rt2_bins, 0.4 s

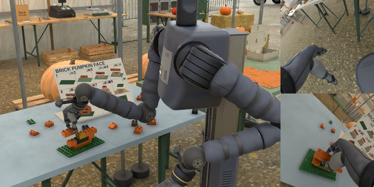R 471 -230 895, 0 -1 -100, 49 -87 0, 14, tips 15 27 124, 15 67 125, 7 45 63, -11 43 55, -22 42 50. L 186 249 795, -6 -2 -100, -100 -6 6, 96, tips 15 12 123, 21 -106 124, 4 -106 125, -13 -107 122, -28 -104 102. Base. Camera 416 1112 1523, -17 -93 -34, -98 18 0

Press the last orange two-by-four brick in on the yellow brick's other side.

0 124 133 125 138 110 147 254 128 128 128 128 128 128 128 128 128 128 128 128 128 128 128 128 128 128 128 128 128 0 128 128 128 128 128 128 128 128 128 128 128 128 128 128 128 128 128 128
